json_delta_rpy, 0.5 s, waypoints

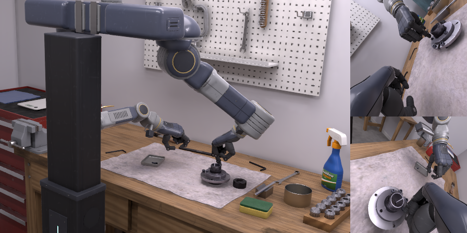R 487 -137 66, 0 -1 -100, -24 97 -1, 0, tips 21 44 80, 17 48 125, 6 44 74, -10 40 66, -22 39 60. L 495 70 72, 42 1 -91, -61 74 -27, 8, tips 17 -30 106, 18 -64 108, 7 -43 74, -10 -40 66, -21 -39 60. Base. Camera -932 -956 677, 78 57 -26, 60 -80 4

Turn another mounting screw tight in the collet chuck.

{"right": {"position": {"x": 4.3, "y": 7.4, "z": 2.2}, "rotation": {"roll": 0.2, "pitch": -0.2, "yaw": 38.7}, "thumb": {"thumb_x": 0.5, "thumb_y": -0.3, "thumb_z": -0.2}, "index": {"index_x": 0.3, "index_y": 0.5, "index_z": 0.2}, "middle": {"middle_x": 0.0, "middle_y": 0.0, "middle_z": -0.1}, "ring": {"ring_x": 0.0, "ring_y": 0.0, "ring_z": -0.1}, "little": {"little_x": -0.1, "little_y": 0.0, "little_z": 0.5}}, "left": {"position": {"x": 0.4, "y": 1.0, "z": -0.3}, "grip": 0.09, "thumb": {"thumb_x": 0.1, "thumb_y": 0.0, "thumb_z": -0.1}, "index": {"index_x": 0.0, "index_y": 0.6, "index_z": 0.1}, "middle": {"middle_x": 0.0, "middle_y": 0.0, "middle_z": 0.1}, "ring": {"ring_x": -0.1, "ring_y": 0.1, "ring_z": 0.0}, "little": {"little_x": 0.3, "little_y": -0.1, "little_z": 0.0}}}
